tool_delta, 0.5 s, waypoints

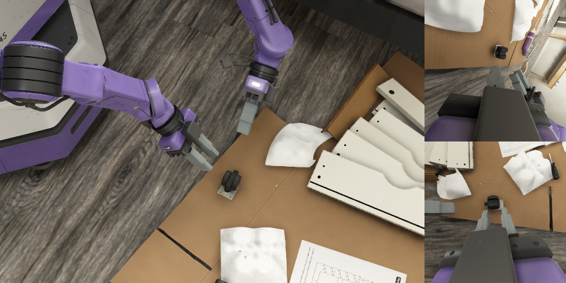R 21 1230 673, 63 74 -25, -38 0 -93, 28. L 105 1247 765, -30 60 -74, -23 -80 -56, 0. Camera 1342, 2 86 50, 100 -2 0

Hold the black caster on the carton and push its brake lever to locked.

R501496511501504500500 L506499512494501500501
